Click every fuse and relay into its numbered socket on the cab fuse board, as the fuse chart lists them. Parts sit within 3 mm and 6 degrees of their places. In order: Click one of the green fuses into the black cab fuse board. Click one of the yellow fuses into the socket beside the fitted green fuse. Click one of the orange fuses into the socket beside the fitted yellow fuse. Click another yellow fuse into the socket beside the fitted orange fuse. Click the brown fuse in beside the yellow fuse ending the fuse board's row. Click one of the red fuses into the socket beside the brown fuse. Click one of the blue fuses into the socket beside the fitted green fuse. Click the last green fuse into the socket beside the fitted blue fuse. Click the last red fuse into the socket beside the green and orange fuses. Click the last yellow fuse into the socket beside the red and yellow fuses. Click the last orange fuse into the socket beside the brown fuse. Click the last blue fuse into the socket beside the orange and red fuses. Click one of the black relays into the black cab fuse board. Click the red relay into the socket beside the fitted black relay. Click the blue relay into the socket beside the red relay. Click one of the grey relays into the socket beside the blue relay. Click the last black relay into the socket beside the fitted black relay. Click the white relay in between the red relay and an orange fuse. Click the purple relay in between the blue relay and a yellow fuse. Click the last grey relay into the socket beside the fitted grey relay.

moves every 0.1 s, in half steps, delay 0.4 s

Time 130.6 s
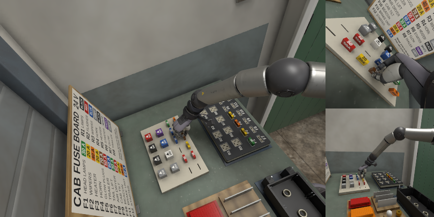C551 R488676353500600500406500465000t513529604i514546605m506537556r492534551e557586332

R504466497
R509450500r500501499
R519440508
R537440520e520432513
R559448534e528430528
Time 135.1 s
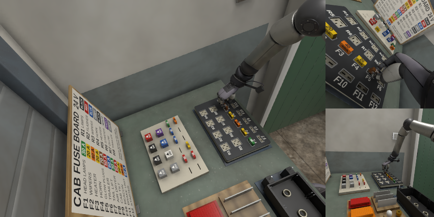C551 R539671384500600500404500471000t513529604i513547606m506538554r492536548e578565358

R501518498i505475487m500500499r500500499
R501522498t503523489r500501499
R501522498
R503522499m500500499
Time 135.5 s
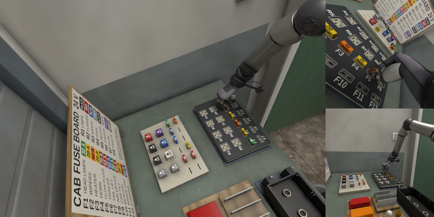C551 R539671384500600500404500471000t512531604i514546606m506538554r492536548e578565358

hold
R502510501
R501496498
R501492498
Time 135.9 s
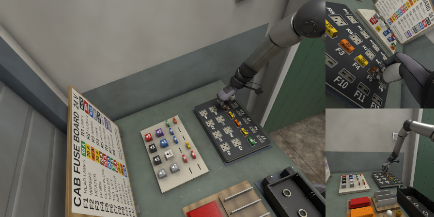C551 R538673384499600500404499471000t512531603i514546606m506538554r492536547e578566358

R501492498
R501492498
hold
hold
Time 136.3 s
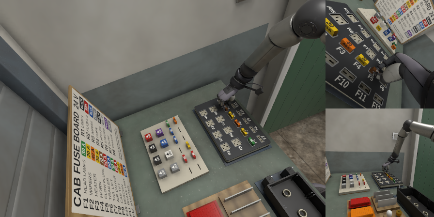C551 R539673384500600500404500471000t512531603i514546606m506538553r492536547e578567359

R501496498t502518493i503481492
Rt501506498i501493498
R501486498t500499500i500501500
R500476496t500498500i499502500
R496466491t500498499i500503499
R487462482t500497499i499504499
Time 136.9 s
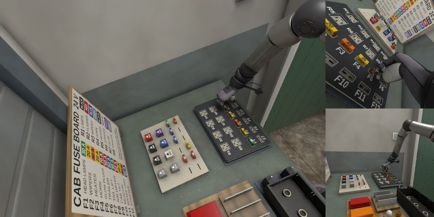C551 R539673384500600500404500471000t513530604i514546606m506538553r492536547e578566358

R471470464t500496500i499507499m500499504r500498503e494476477
R452478445500498500500t500497501i499505500m500499503r500499504e489480474
R432486423m500499506r500499504e483486468
R418492407500496500500m499500504r500499505e475490462
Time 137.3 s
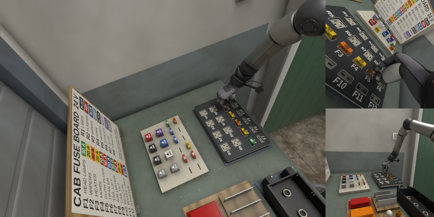C551 R538669383500600500404500471003t513528604i514549605m506538553r492536547e577564357

R409496395500496500500e469498456
R404498390500496500500m500501503r500499503e465502452
R402498387500496500500m500500502e460508447
R402498387500496500500m500500502e459512442
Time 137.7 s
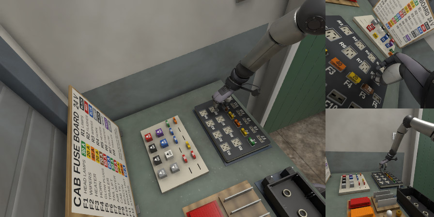C551 R530666375500600500404500471009t512524604i513554605m506536558r492535551e576561353

R402498387500494500500e457518436
R402498387m500500501
R405498388500496500500m500500501
R408500392499496502500
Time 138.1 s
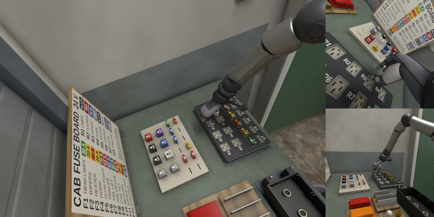C551 R517666360500600500405500469009t512524604i513554605m505537561r492534555e571560345

R420504403
R432510419499496502500
R451514442
R470518463
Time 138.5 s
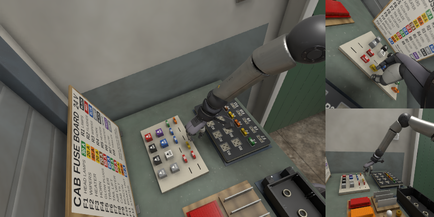C551 R499666341501600500406501466009t512524604i513554605m505536562r492534555e563564334

R485514481
R496510491
hold
hold
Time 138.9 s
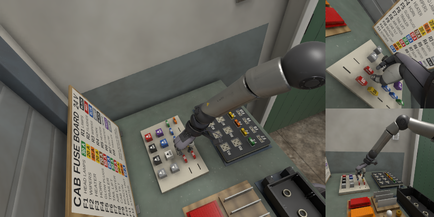C551 R489668329500600500407500464009t512524604i513554605m505536562r492534555e558570323

hold
hold
hold
hold
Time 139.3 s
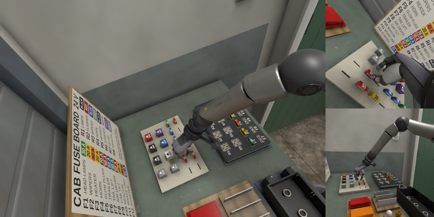C551 R487670327500600500407500464009t512524604i513554605m505536562r492534555e557572321

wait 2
R503508499
R504518500
R504526500
R503528499t500504500i500497500
R501524498t500505500i500496500
R501518498i500496500
Rt500504500i500495500
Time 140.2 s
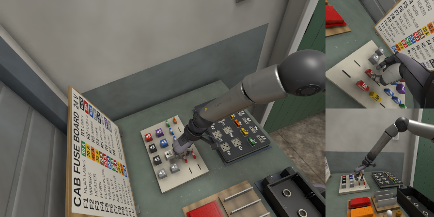C551 R488671327500600500407500464009t512524604i513554605m505536562r492534555e557573322

R503504499t500504500i500495500
Rt500504500i501495500
Rt500502499i500497499
Rt501506497i501494497m500500498r500500499
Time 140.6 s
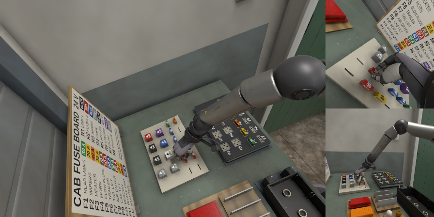C551 R488675327500600500407500464003t513528604i513551605m505537562r492534555e556577322

Rt501507497i501493497m500500497r500500497
Rt501508498i501493498
Rm500500497
Rr500500498
